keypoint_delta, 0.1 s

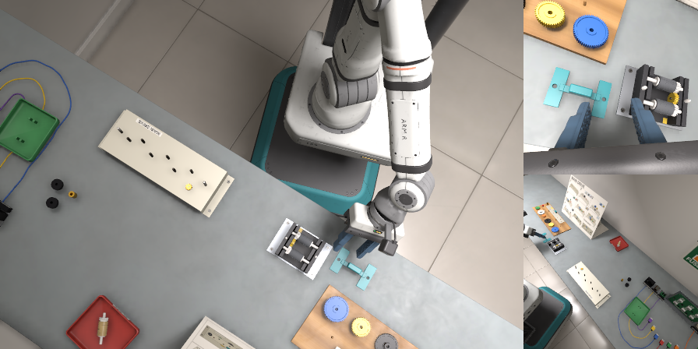R 188 1099 72, -39 81 -44, -92 -30 25, 46. Camera 1169, 0 98 21, 100 0 0

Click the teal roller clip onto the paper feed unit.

R519507498507484474511509500
